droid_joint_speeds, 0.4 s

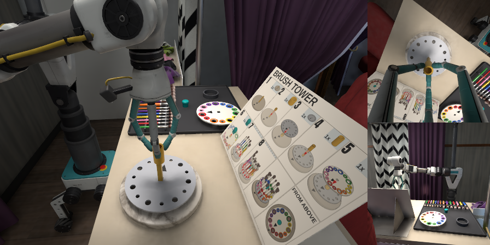R joints 132 83 -112 75 -90 104 81, 467 -607 149, 1 1 -100, 0 100 1, 21, tips 0 -18 199, 14 8 199, -15 9 199. Torso joints 283. Base. Camera 489 -973 466, 9 83 -56, 99 -11 0

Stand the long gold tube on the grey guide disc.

[-0.17, 0.07, -0.05, 0.07, 0.02, -0.22, 0.02, 0.96, 0.000, 0.000, 0.000, 0.000, 0.000, 0.000, 0.000, 0.000, 0.000, 0.000, 0.000, 0.000, 0.000]
